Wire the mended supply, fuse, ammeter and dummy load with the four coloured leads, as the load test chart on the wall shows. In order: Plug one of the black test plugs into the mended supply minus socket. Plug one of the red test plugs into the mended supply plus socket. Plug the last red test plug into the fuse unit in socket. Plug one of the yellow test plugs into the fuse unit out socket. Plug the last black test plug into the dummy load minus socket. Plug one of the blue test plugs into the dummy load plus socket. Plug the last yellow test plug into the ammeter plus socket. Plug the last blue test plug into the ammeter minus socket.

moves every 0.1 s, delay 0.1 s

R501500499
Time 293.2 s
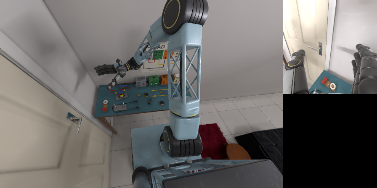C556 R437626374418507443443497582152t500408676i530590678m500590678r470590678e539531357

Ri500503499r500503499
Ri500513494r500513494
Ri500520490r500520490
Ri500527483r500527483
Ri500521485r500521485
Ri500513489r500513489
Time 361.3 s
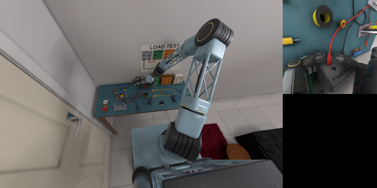C556 R510707420447584491416446490024t500475658i530625657m500522660r470625657e589557371

Re522510497
R503497498
R507491496
R509485494
R508479491
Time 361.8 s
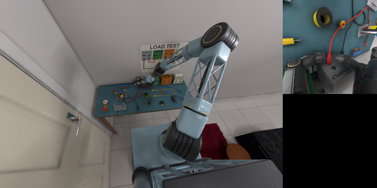C556 R511704419447584491417446490024t500475658i530625657m500522660r470625657e595557368

R506476490501500500500
R504475489503500499500
R498475490507502497500
R490477490513503493500
R485482491516504491500
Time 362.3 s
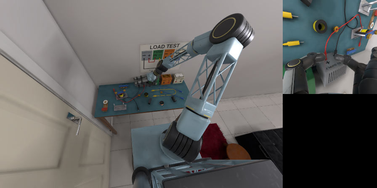C556 R512692415449586498415449488024t500475658i530625657m500522660r470625657e592543357

R485490494515504491500
R488495497513504493500
R489497498513504493500
R488497496513504493500
R487497497512503493500
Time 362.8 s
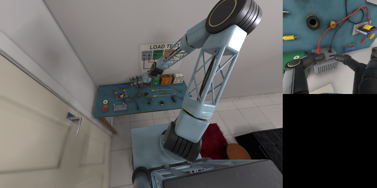C556 R505688413462590523408465483024t500475658i530625657m500522660r470625657e572529351

R488498498510502495500
R490498498509502495500
R490499498508503495500e452485488
R488497498509503495500e449486486
R488498498509503495500e452489486
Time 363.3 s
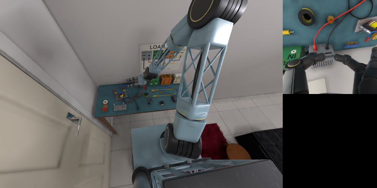C556 R499686413471588539405476482024t500475658i530625657m500522660r470625657e551523347

R489498498509502495500e454491486
R479499498507502497500e454494488
R464499498506502499500e453498490
R452499498503501501500
R447499498501500503500
